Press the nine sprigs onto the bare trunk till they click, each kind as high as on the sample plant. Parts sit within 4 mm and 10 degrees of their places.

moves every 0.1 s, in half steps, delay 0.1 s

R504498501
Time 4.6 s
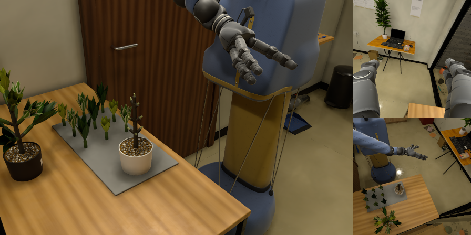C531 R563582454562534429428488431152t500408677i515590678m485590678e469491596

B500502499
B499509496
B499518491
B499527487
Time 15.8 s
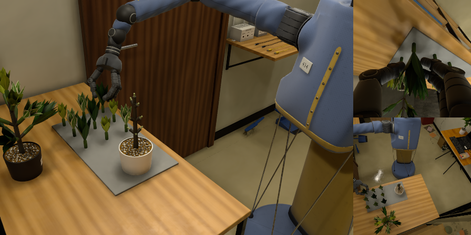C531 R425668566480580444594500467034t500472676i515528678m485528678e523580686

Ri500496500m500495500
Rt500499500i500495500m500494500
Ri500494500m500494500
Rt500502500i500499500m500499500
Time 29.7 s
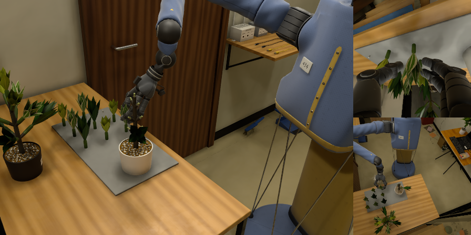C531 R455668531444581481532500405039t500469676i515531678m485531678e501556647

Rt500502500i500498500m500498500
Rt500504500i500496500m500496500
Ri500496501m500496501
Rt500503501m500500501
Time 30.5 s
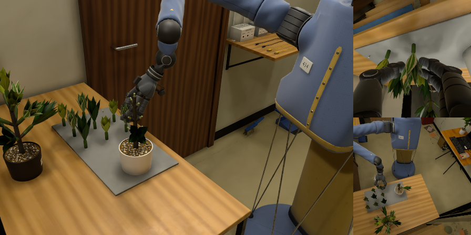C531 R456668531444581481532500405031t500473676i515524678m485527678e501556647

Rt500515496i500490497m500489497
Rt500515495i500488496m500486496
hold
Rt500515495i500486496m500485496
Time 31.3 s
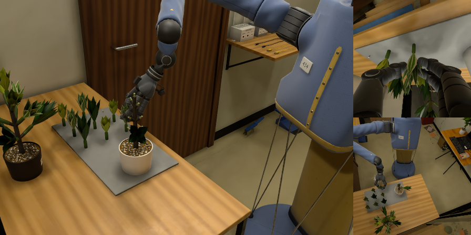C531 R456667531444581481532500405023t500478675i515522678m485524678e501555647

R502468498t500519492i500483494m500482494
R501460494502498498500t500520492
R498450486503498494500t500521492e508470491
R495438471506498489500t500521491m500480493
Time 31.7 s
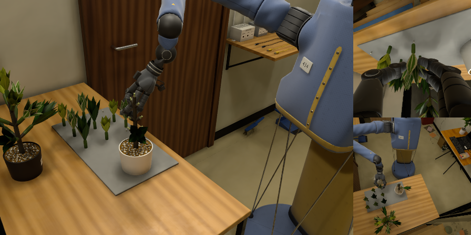C531 R455661531445581481533500406024t500477676i515522678m485525678e503550647

R491426452509496483500t500522491i500482493
R487424441512494478500
R486428435512492476500e490452425
R487434431512490474500e489452415
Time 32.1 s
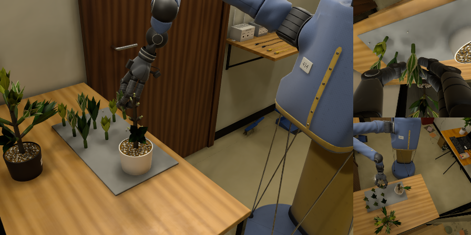C531 R453646520458589485536502407025t500476676i515523678m485526679e501539633

R487440429512490474500
R488448425514488474500
R490452421514488476500
R495458418514488476500e491474377
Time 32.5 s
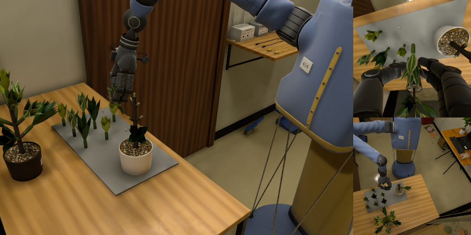C531 R450634505478597492545502411026t500476676i515523678m485526679e499531610

R497462418514486478500e497478368
R501464415514486478500e502484361
R504466413513486480500e507490353
R505470418513486482500e513494354
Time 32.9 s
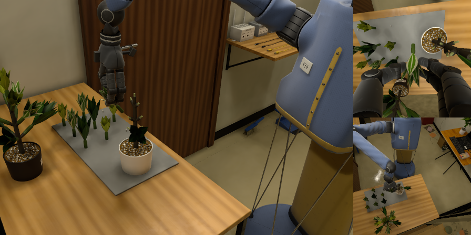C531 R450626486497600500554502416026t500476676i515523678m485526679e500526580

R507476428511488483500e520494361
R510478435510488485500e536486364
R511480443510490489500e544484363
R512482447510492489500e554488367
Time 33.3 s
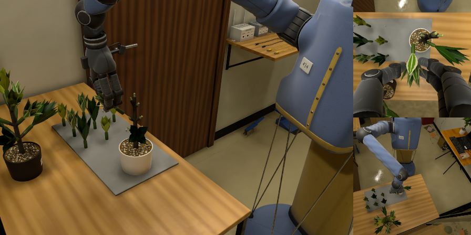C531 R451621470510599510563501422026t500476676i515523678m485526679e507522550

R512490461507494493500m500478491e541498395
R512494476505494497500e525506429
R508498491e513508459
R504500499500500500500e501508478
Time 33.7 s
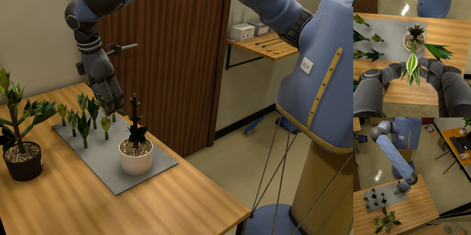C531 R453619464514598514566501425026t500476676i515523678m485526678e514520536

hold
R504498499
hold
R506500501
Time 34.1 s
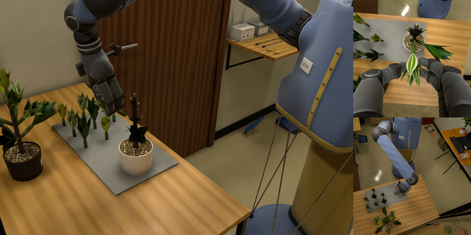C531 R453619464514598514566501425026t500476676i515523678m485526678e514520536

R508502503498502500500e497502506
R507504505496504499500e496498512
R507504505496504499500e494498513
R508502503496502499500e494500511
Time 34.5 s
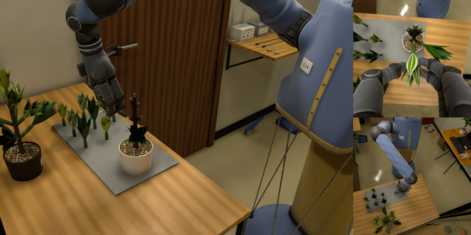C531 R454621464515598512565500424026t500476676i515523678m485526678e514518540

R510502502498502500500e497500508
R510504502e502498500
R508502503e503498496
R506500503e500502498
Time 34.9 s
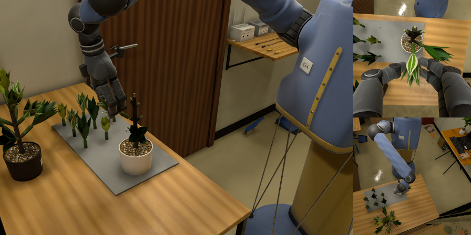C531 R455622465515598511564499423026t500476676i515523678m485526678e514516542

R506502503
R508504503
R508504503
R508502503
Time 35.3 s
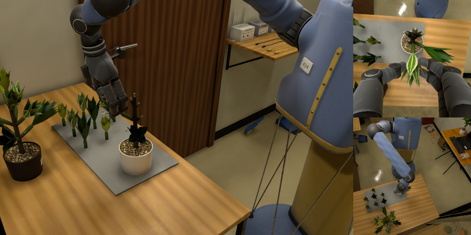C531 R456623466515598511564499423026t500476676i515523678m485526678e514516544

R508502503
R508504501
hold
R502496498
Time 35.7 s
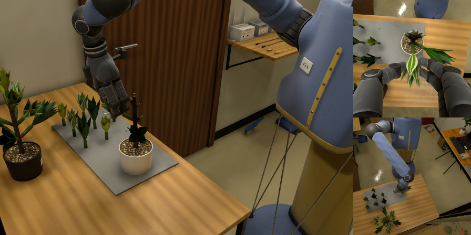C531 R457624467515598511564498423026t500476676i515523678m485526678e513516545

R502496498
hold
hold
hold
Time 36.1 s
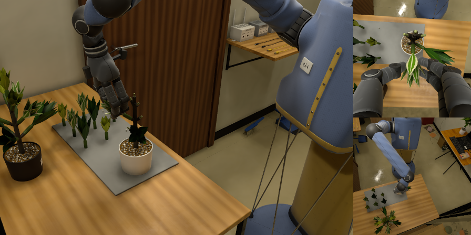C531 R457623467515598511564499423027t500475676i515523678m485526678e513516545

hold
R504494499t500515495i500488496m500485495
Rt500503499i500497499m500496499
R504494499t500499500i500501500m500501500
Rt500498500i500502500m500502500
Rt500498500i500503500m500503500
Rt500496500i500506500m500505500
Rt500491500i500509500m500507500
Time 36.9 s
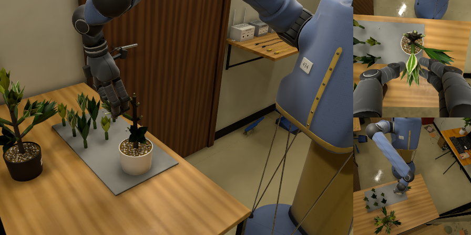C531 R457623467515598511564499423033t500472677i515526678m485529678e513516545

Rm500504500
Rt500496500
R506496499t500505500i500495500m500495500
R515484504t500505500m500494500
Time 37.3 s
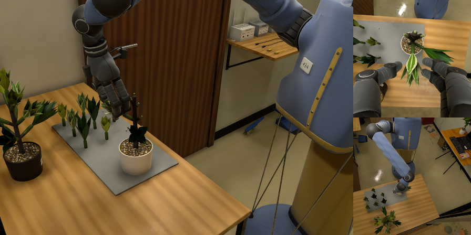C531 R457623466515598511564498423045t500466677i515533678m485533678e513516545

R526468512497500504500t500505500
R528452531490504511500t500506499i500495499m500495499e500460587
R522440550483506516500t500512496i500491497m500490497e498456629
R511448560481508519500t500499500i500500499m500498499e493472647
